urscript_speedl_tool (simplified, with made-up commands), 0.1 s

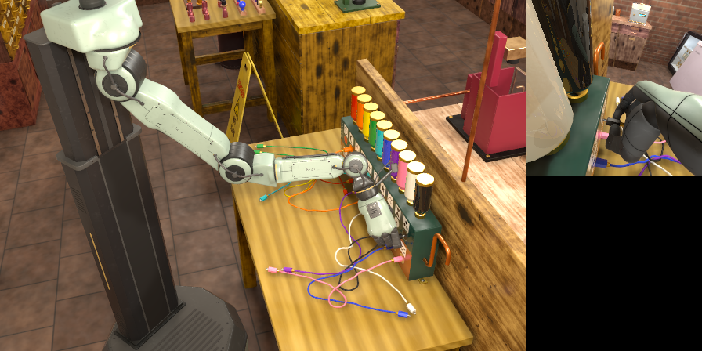R 319 1202 1216, 41 91 11, 4 11 -99, 2, tips 21 40 127, 24 69 130, 8 54 76, -14 52 67. Base. Camera 1331, -4 61 79, 100 6 0

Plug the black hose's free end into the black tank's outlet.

speedl(in_tool([0.008, -0.001, -0.005, 0.02, 0.08, 0.01]), a=5)
rq_move(255)
set_thumb([-0.003, 0.021, -0.011])
set_index([0.000, -0.020, -0.020])
set_middle([0.000, 0.000, 0.000])
set_ring([0.000, 0.000, 0.000])
set_base([0.000, 0.000, 0.00])
